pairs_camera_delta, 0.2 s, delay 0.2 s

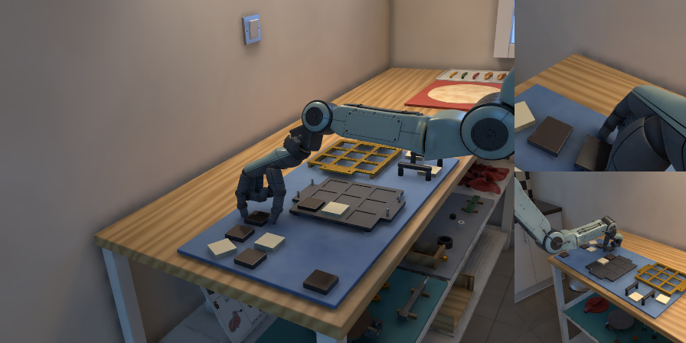R 3 95 1128, -10 99 12, -84 -14 53, 36, tips 20 18 148, 19 94 150, 8 53 90, -13 49 80. Camera 559, -9 -92 -39

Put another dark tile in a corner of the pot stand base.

position x=+0 y=+3 z=+1 rotation rx=+0.1 ry=+0.0 rz=+0.0 grip=-12 thumb thumb_x=-1 thumb_y=+9 thumb_z=+0 index index_x=+0 index_y=-8 index_z=+0 middle middle_x=+0 middle_y=+0 middle_z=+0 ring ring_x=+0 ring_y=+0 ring_z=+0
